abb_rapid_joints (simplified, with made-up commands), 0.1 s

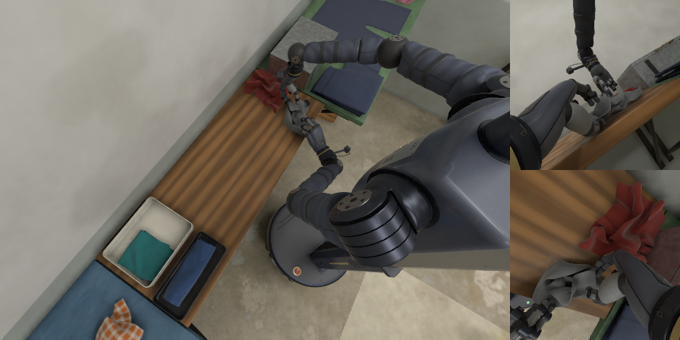R joints 68 19 -93 54 81 -75 24, 555 -149 55, -65 -15 -74, 73 16 -67, 29, tips 15 26 124, 24 70 125, 6 70 125, -10 40 65, -21 39 59. L joints 20 -5 -93 59 -80 -84 118, 439 -120 35, 88 -7 -47, -47 3 -88, 36, tips 15 -22 124, 23 -73 125, 6 -73 125, -10 -40 66, -21 -39 59. Torso joints 796. Base. Camera 155 435 876, 27 -28 -92, -60 -80 7
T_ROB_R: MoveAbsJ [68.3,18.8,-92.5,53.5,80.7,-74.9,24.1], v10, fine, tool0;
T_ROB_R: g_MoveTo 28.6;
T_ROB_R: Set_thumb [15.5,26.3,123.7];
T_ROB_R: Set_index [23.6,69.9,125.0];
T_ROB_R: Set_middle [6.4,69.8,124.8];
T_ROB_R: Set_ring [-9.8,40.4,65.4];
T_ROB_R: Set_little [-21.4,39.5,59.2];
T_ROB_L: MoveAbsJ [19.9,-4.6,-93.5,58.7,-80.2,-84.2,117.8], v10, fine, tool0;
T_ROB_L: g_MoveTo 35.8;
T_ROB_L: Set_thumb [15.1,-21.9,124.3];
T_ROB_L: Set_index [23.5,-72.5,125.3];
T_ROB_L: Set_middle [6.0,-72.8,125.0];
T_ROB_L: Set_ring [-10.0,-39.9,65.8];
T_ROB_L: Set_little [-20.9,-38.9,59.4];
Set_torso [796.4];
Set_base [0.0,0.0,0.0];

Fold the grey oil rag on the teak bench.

T_ROB_R: MoveAbsJ [68.4,18.6,-92.5,53.2,80.7,-75.1,23.9], v20, fine, tool0;
T_ROB_R: g_MoveTo 23.4;
T_ROB_R: Set_thumb [15.5,27.8,124.0];
T_ROB_R: Set_index [23.6,65.9,125.0];
T_ROB_R: Set_middle [6.4,66.1,125.2];
T_ROB_R: Set_ring [-9.8,40.3,66.6];
T_ROB_R: Set_little [-20.6,39.5,59.5];
T_ROB_L: MoveAbsJ [20.0,-4.5,-93.4,58.7,-80.2,-84.0,117.9], v30, fine, tool0;
T_ROB_L: g_MoveTo 36.4;
T_ROB_L: Set_thumb [15.1,-21.1,124.3];
T_ROB_L: Set_index [23.7,-72.8,125.3];
T_ROB_L: Set_middle [5.8,-73.2,125.0];
T_ROB_L: Set_ring [-10.0,-40.0,65.6];
T_ROB_L: Set_little [-20.6,-38.9,59.5];
